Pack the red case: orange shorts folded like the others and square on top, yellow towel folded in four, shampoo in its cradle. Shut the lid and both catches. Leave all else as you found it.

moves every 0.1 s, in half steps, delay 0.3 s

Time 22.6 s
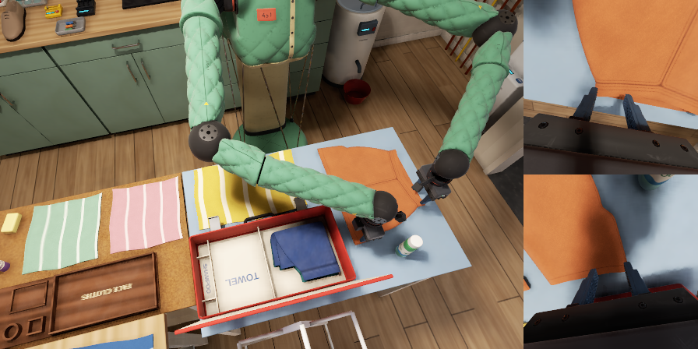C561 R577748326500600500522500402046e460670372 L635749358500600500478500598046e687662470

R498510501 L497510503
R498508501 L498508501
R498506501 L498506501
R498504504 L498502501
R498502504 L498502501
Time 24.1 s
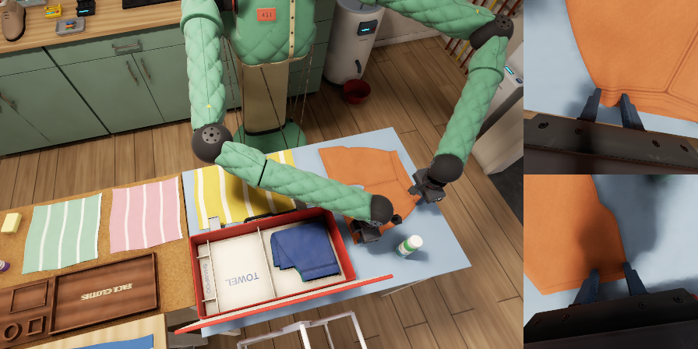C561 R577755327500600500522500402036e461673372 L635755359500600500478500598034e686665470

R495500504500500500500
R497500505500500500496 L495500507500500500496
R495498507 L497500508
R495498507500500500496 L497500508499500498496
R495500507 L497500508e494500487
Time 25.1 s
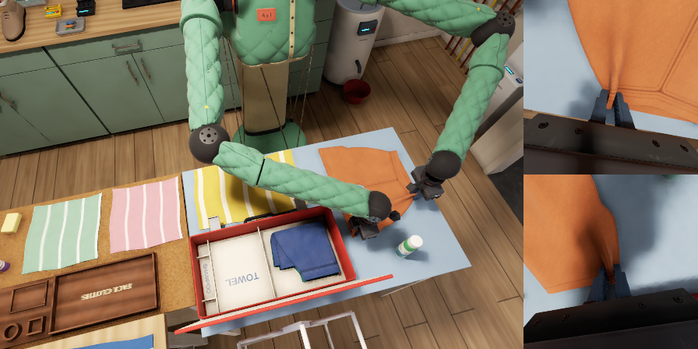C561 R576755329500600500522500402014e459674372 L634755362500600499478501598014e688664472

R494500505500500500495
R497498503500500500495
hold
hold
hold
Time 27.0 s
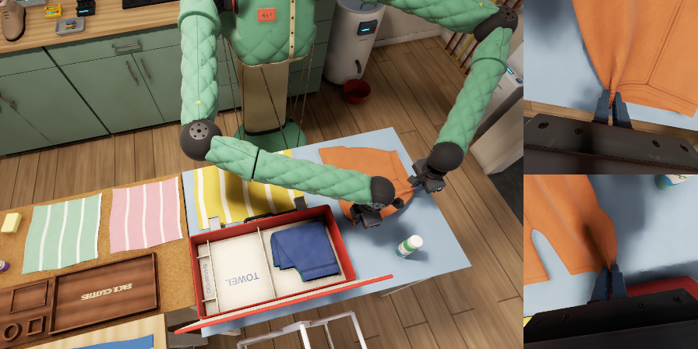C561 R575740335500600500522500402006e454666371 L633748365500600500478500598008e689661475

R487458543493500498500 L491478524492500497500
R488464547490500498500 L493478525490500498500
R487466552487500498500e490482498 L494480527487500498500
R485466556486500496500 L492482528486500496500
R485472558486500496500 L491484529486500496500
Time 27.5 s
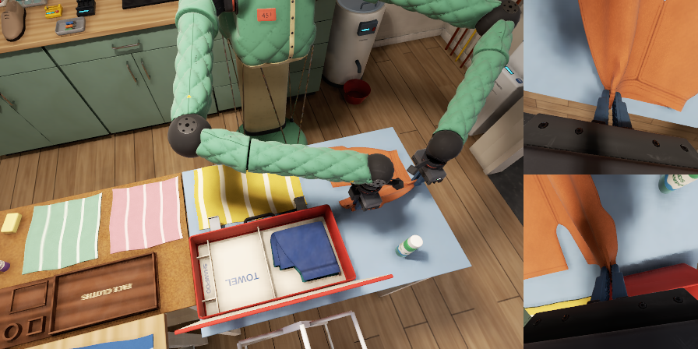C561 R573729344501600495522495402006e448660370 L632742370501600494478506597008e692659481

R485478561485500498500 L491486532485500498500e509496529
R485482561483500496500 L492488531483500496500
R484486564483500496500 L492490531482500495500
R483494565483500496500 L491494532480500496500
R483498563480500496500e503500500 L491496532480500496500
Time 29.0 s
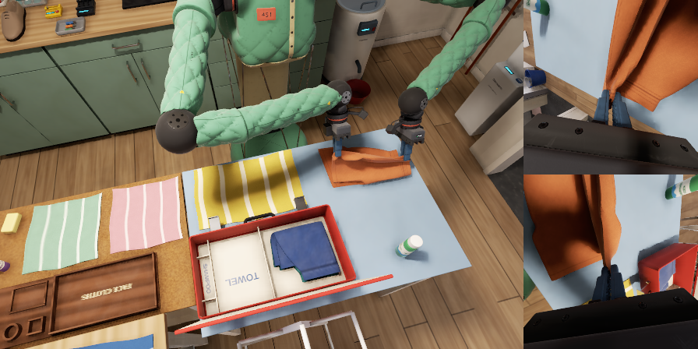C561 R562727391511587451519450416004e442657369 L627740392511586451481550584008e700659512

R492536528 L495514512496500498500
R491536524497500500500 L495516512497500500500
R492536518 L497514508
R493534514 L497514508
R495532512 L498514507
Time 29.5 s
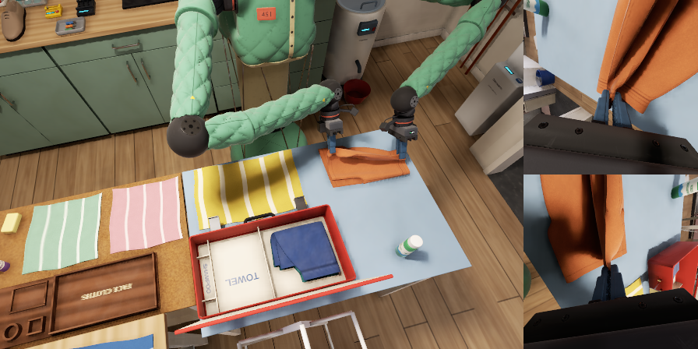C561 R561737400512582445518443420004e447664370 L626745397512582445482557580008e701661516

R495532510 L498514504
R497528505 L498512504
R497524503e504512502 L497510503
R497514503e506504500 L498504501
hold
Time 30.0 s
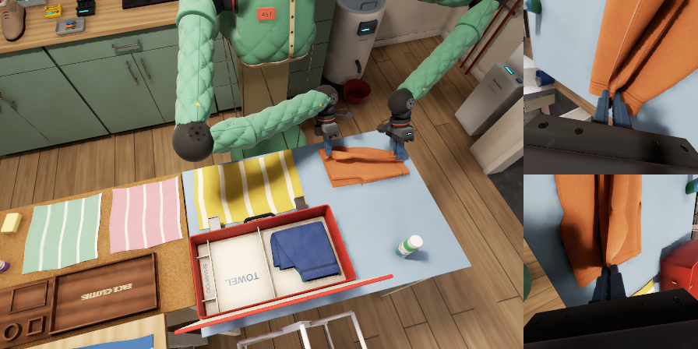C561 R560747403513582444518443420004e448671371 L626749398512582444482557580008e700663516

hold
hold
R499484496503500500500 L499492498502500499500
R501470489504500502500 L500486497504500499500
R501458480507500502500 L500480494507498502500
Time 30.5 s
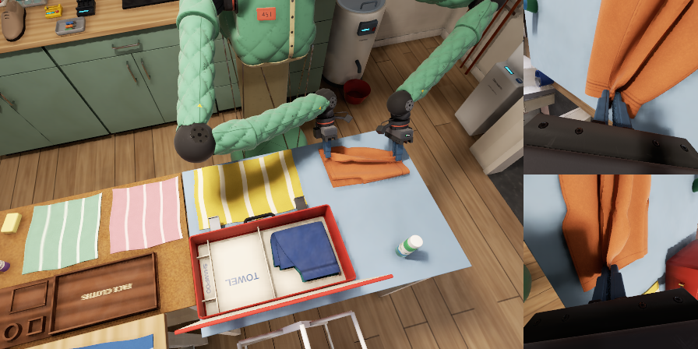C561 R560751404512582444518443420004e449672372 L626751399512582444482557580008e700664516

R502452477507500502500 L501478492507498502500e500488482
R502448475508500501500 L499476490508500501500
R502454475508500501500 L501478489508500501500
R503460470507500502500 L502480487507500502500
R507460465507500502500 L502480485507500502500
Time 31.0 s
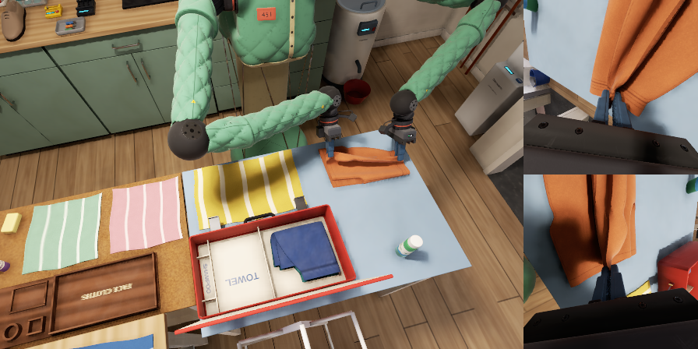C561 R561742399511585449519447417004e446667371 L627747397511585448481553583008e700662514

R507462459507500502500e493474498 L503482482507500502500
R507464457506500500500e493474498 L503482479506500500500
R507466457506500500500e493478498 L503482479506500500500
R505474464506500500500e493484498 L501486483507500502500
R505478472506500500500e496488498 L499488487507500502500
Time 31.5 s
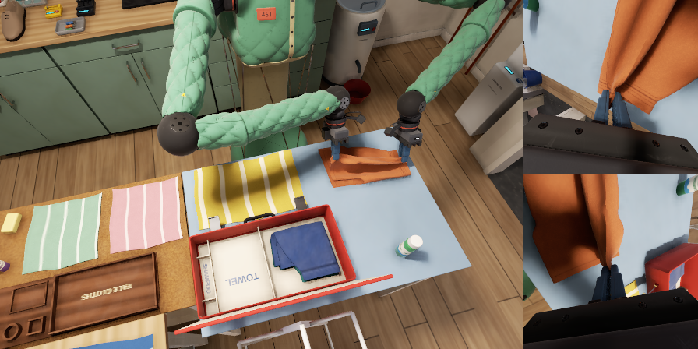C561 R563731389510589455519454413004e442660370 L628743392510588454481547586008e700660511

R501486486506500500500e500498500 L501490492506500500500
R497496500500500500500 L500496500502500499500
R494504511493500498500 L497500505495500497500
R491514524490500498500 L495504512490500498500
R489524533489500499500 L495508515487500498500
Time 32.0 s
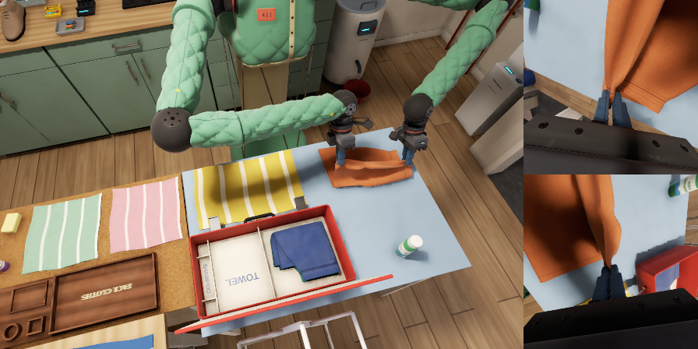C561 R564726381509591460520459411004e439654369 L629741388509591459480542589008e700659506

R489528539489500499500 L495510518489500496500
R490532540489500496500 L494512521489500496500
R489534536490500498500 L495512518490500498500
R491534532490500498500 L495512515490500498500
R491534526490500498500 L495514512490500498500
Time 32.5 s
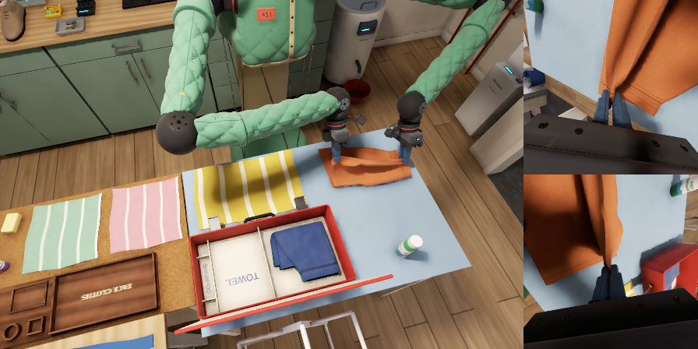C561 R562733389511587451519450415004e442658370 L628743392511587451482550585008e700660510

R493536522490500498500e520526504 L496514511490500498500
R493540519490500498500e520526504 L496516511490500498500
R495540518492500499500e517528504 L496516511490500498500
R495536515493500498500e512530505 L498514510493500498500
R495526510e510522505 L497508505496500498500
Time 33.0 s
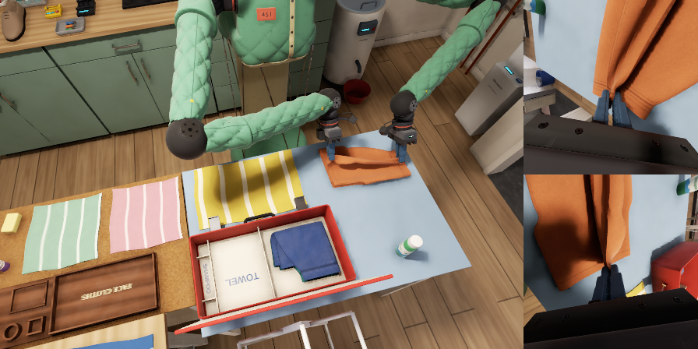C561 R561743396513582444518442420004e445666371 L627748395512582444483558580008e700662514

R497514505497500500500 L495504504
hold
R497498503
hold
R498498501500500500510 L498496501500500500504
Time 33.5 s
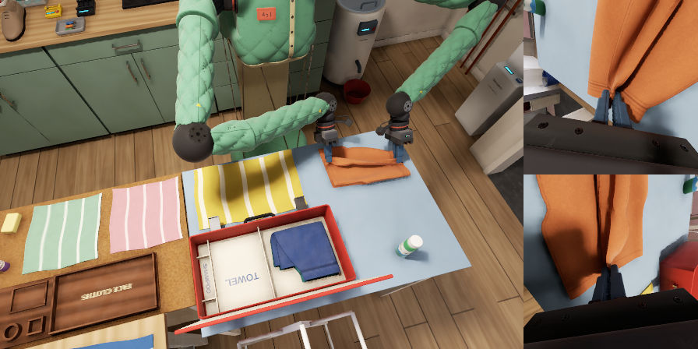C561 R560751398513579440517439423004e448671371 L626751396513579440483561577008e700664515

R497496500500500500505
R497496500499500498510 L500494500499498498509
R497494500 L499492498
R497492500500500500511 L497492500500500500509
L497492500
R498494501 L498492501
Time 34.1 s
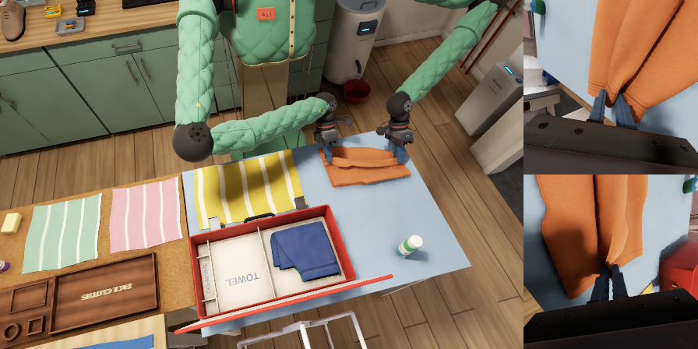C561 R560750398514579440517438423013e448671371 L627751396513579440483562577017e700664516

R498494507 L497492505
R496494511 L496492511
R495496518 L495494518
R493496525500500500503 L493494522500500500503
R492496533 L492496528
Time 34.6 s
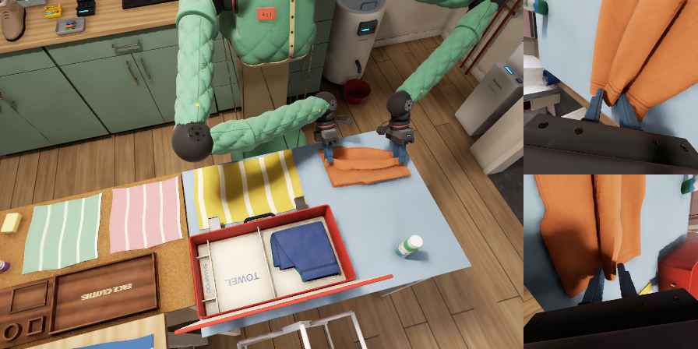C561 R560749398513579440517438423024e448671371 L627750396513579440483562577026e700664516

R489496536500500500503 L491496532
R490496538e515508502 L491496535
R490496538e517504501 L491494532
R491496535 L489494530
R491494532500500500504 L491492529500500500503
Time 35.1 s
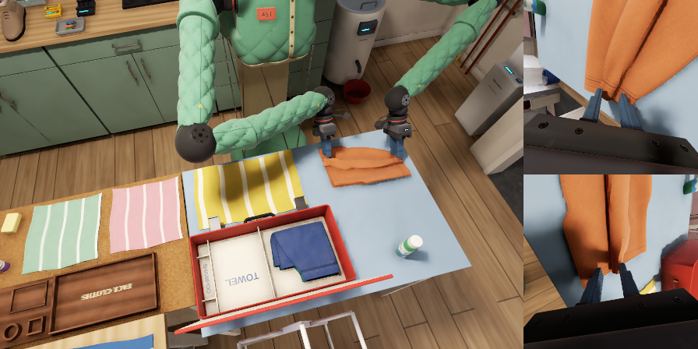C561 R559749405513579440517439423029e450673372 L625749403513579440483562577029e701663520

R491490529503500500500 L492488528502500499500
R492484528 L492484528504500499503
R491478526507500502500 L492480528507500502500
R492474528510500502505 L492476528510500502500
R493472525510500502500 L491474526511500504500
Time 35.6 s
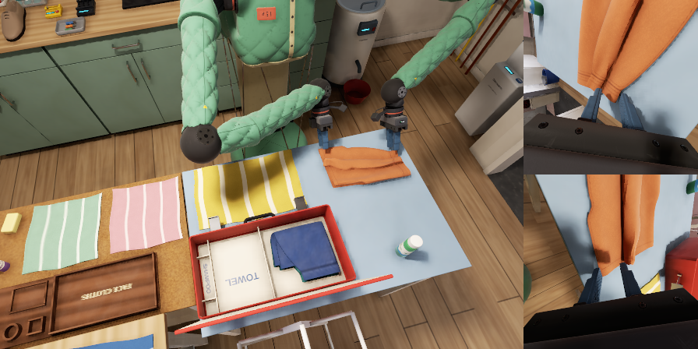C561 R556748414513579441517439423033e452675372 L624748411513579440483561577032e701662525

R494472524511500504500 L491472524513500502505
R494472521511500504500 L493474519510500502500
R495478515508500501500 L495480515508500501500
R497486508 L496488511506500500500
R495494504503500500503
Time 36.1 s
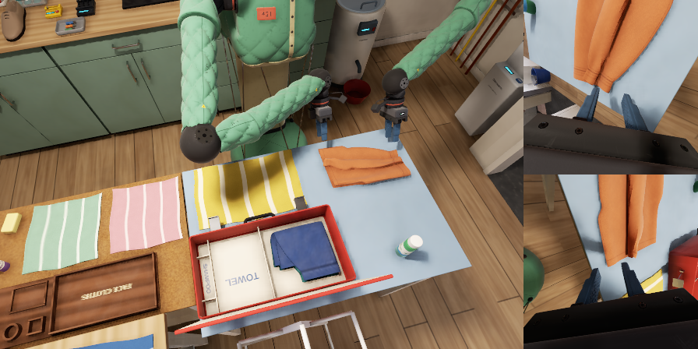C561 R555742421512584448519446418038e452674372 L622742418512584448482554582040e702658529

R497498503 L498496501
R498498501
hold
hold
R500496494502506499500 L497496497503506500500
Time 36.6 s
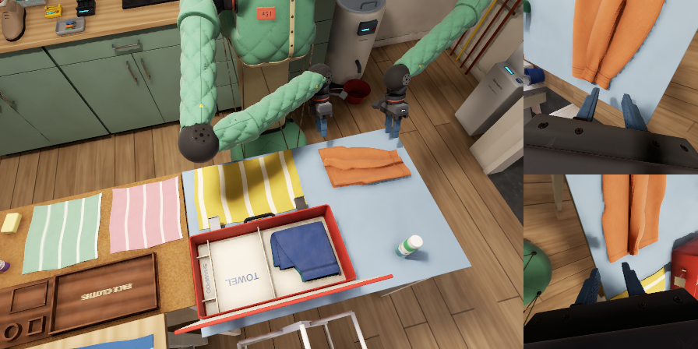C561 R554739423511587452519450415041e451674372 L622740420511586451481550584040e702657530

R502494487505514496500e492504499 L496492490506512498503
R503492482507518496500 L500490484509516495500
R503492479509520495503 L498492483509520495500e500492476
R503492476510522494500 L497490481510524496500
R506490473512524492503 L499488480512526495500
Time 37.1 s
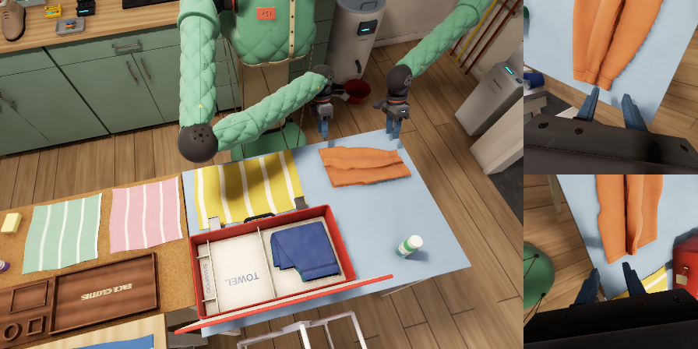C561 R555738421509588453513452413041e451674372 L621739418509588453487548587043e702657530

R508492472512526492500 L500490479513526494500
R508492469512530492500 L499490477515528492500
R508492469513530494500 L500490476515530492503
R509492471515530492500 L497490476516532494500
R511492470513532491500 L499492477516530494500
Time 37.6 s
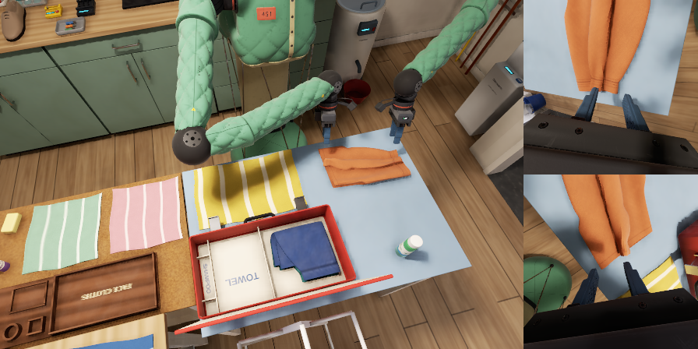C561 R557737413505592461489462408045e446678373 L622737412504592462510538592043e702655524

R509492468513532491503e491518505 L499490474515532492500
R509492468513532491500e491516505 L499490474516532491500
R511492470513532491504 L497490476516532491503
R510494472513530491500 L500492479515530492500
R510496475512528492500 L499494480514530495500
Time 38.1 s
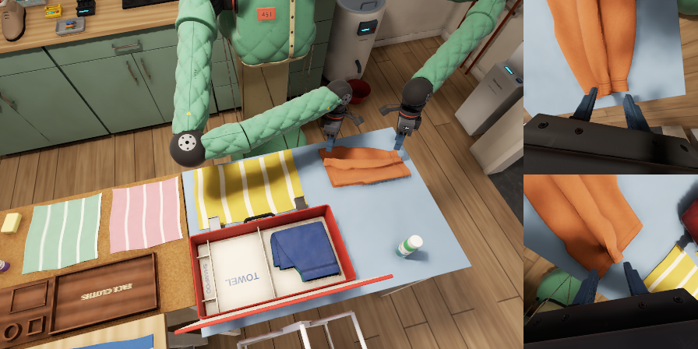C561 R560735404502596473460476412045e442684375 L622736405500597475540522589046e701655514

R509496476513526494500 L500494482513528494500
R510496478510526494500 L497496481513528494500
R508498479509526495500 L497498484513526497500e490498455
R508500479506528498503 L494500484513526502503e490496458
R510502481507530499500 L494502484512528505500
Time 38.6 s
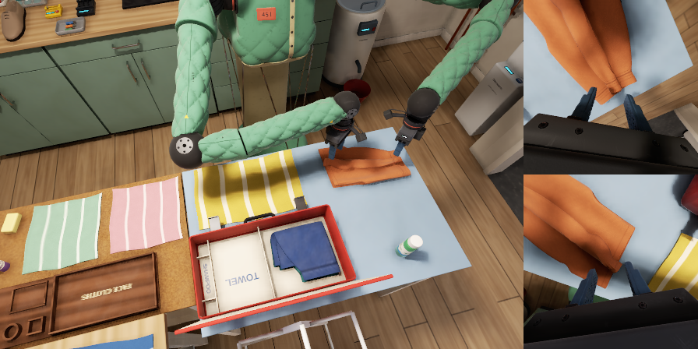C561 R564735397502599485436490424049e440689377 L623734399501599489564508576049e699654502

R510504481507530499504 L494504484512530505500
R510506481506528500500 L494506484514530504500
R510508481506528500500 L491506484514530504500
R511510482506530498500e515514505 L491508484512530505500
R510512484506528498500 L492510485511528504504
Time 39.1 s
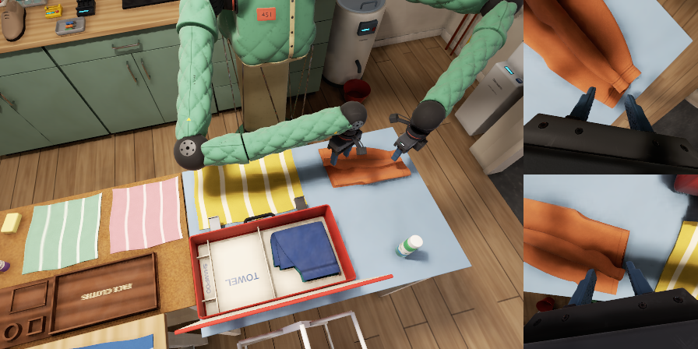C561 R567736391501600492417496444053e442694378 L622736394497600501582501557052e697653493

R510510484504526499500 L492510488511526504500
R509512486504524499503 L492512488511522504504
R508512488504520499500 L494512490508520503500
R505514490504516499504 L495512491507516502500
R503514495503512500500 L496512495506512500500
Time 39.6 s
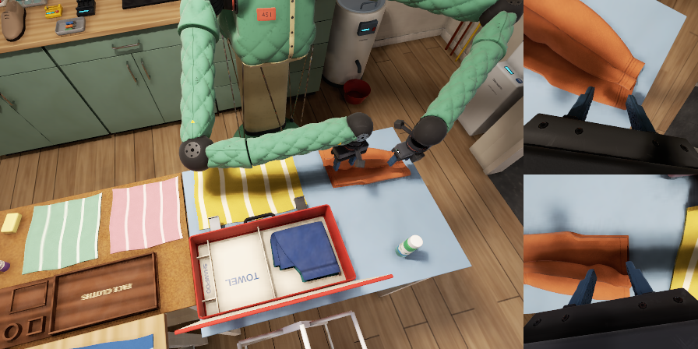C561 R570739385500600497406499467053e445698380 L620739389495599514594500533057e694655483

R502512499500506500500 L497512500503508500500e489502475
R500514500 L497514500e491504481
R498518501 L497516500
R498520501 L498518501
R498522501 L498520501
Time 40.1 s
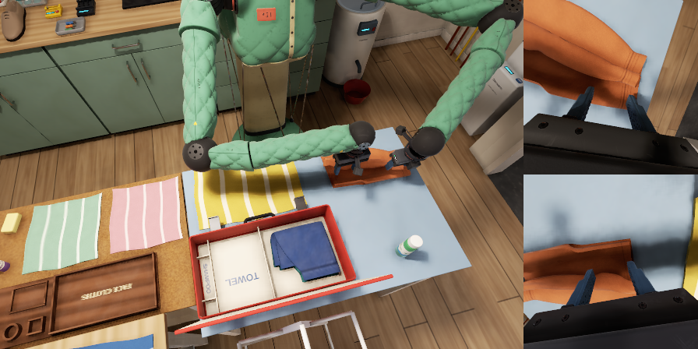C561 R572744383500600500402500478057e446701381 L620744388496598520598500521057e691656477

R497520503 L497520503
R497520503 L497520503
R498516501 L498514501
R498512501 L498510501
R498506501 L498504501
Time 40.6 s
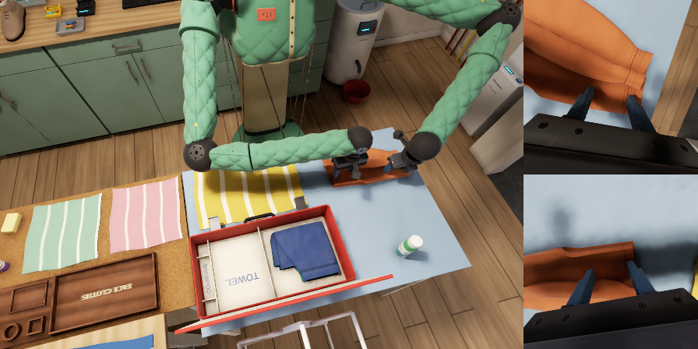C561 R572750383500600500402500478057e446704383 L619750387496598520598500521057e690659476

L498500501
hold
hold
R497496508 L497496505
R495494515 L496494511
R493494522 L496494517
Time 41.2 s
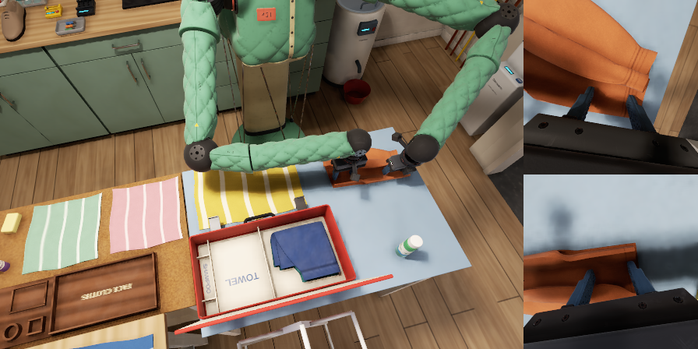C561 R572753383500600500402500478057e446706383 L619752387496598520598500522057e690660476

R493496525 L493496519
R493496525 L492496521
R493496525e503502500 L492496521
R493498525e503500500 L494496521
R493498522 L494496524
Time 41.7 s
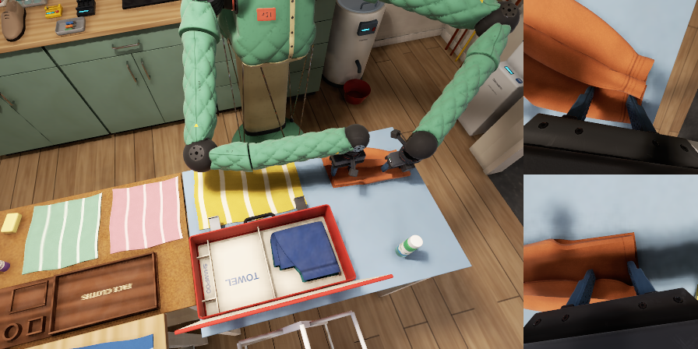C561 R571753388500600500402500478057e445707384 L619752391496598520598500522057e691660478

R491498524 L493496525
R493496525 L493498525
R493496525 L491498526
R493496525 L493496525
R491496529 L493496525
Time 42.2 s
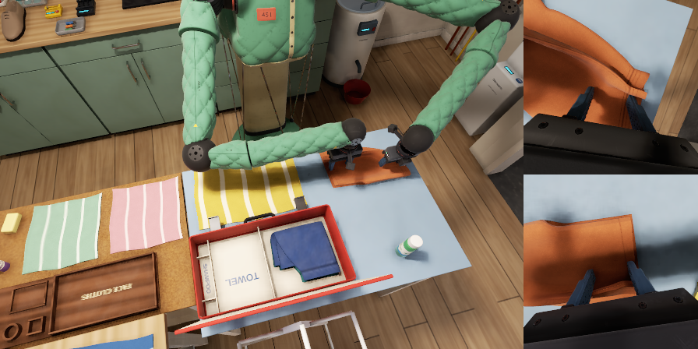C561 R569753394500600500402500478057e444707384 L617752397496598520598500522057e692660481

R492496531 L493494525e502498506
R492496531 L492494528e504496507
R492496531 L492492528e502498506
R491496526 L493494522
R493494522 L493494517
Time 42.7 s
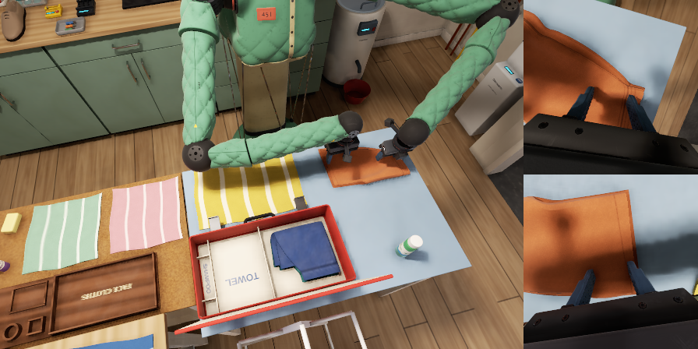C561 R568752401500600500402500478057e443709385 L616752403496598520598500522057e694660485

R495496512 L496496511
hold
hold
hold
R498498510 L497496508
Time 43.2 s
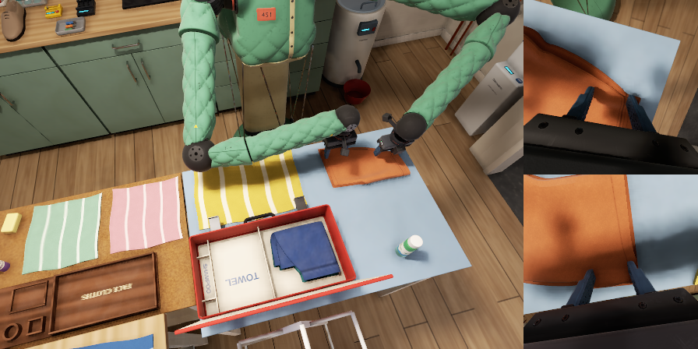C561 R567752406500600500402500478057e443711386 L615751408496598520598500522057e695659488

R495498518 L495498515
R493500525 L493498522
R491500529 L491498524
R492498531 L491498526
R492498528 L493498525
R492496528e503502500 L493496525
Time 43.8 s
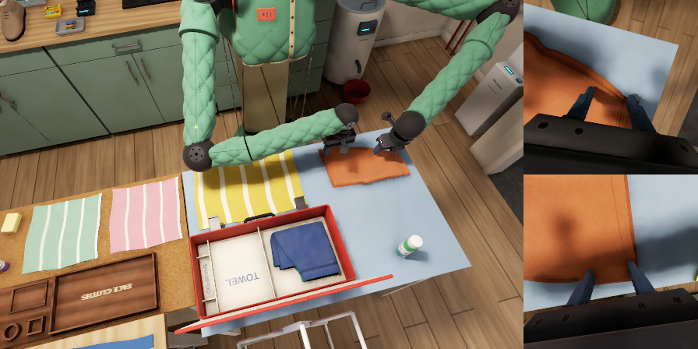C561 R566752409500600500402500478057e443712387 L615751410496598520598500522057e696659490

R491492526e503500500 L494492524
R493486522e506500500 L494486521
R493484519e506496498 L493484517
R495480515e506486492 L495478507
R496474511e508472485 L498474494
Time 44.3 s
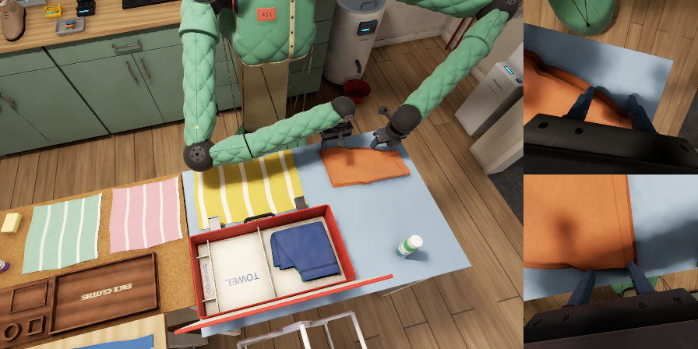C561 R564752417500600500402500478057e443713387 L613751417496598520598500522057e697659494

R498468510e512458477 L498470486
R498466510e511462480 L500468482
R498470507e509480489 L500470479
R501476504e509492495 L499474474
R501484502e509496498 L498482467
